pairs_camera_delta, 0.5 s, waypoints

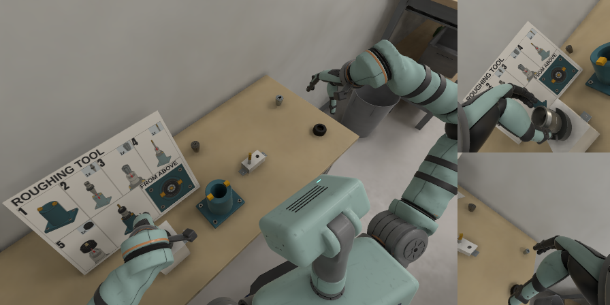R 254 -147 721, 3 55 83, -43 -75 51, 81, tips 13 -10 103, 20 89 104, 5 90 105. L -180 198 637, 3 55 83, 60 66 -45, 50, tips 13 -8 105, 20 -71 105, 5 -71 105. Camera 816, -3 -55 -83

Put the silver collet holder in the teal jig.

R: position x=+0 y=+0 z=+0 | L: position x=+1 y=+23 z=+34 rotation rx=+0.0 ry=-0.3 rz=-0.4 grip=-17 thumb thumb_x=+0 thumb_y=-7 thumb_z=+0 index index_x=+0 index_y=+10 index_z=+0 middle middle_x=+0 middle_y=+10 middle_z=+0
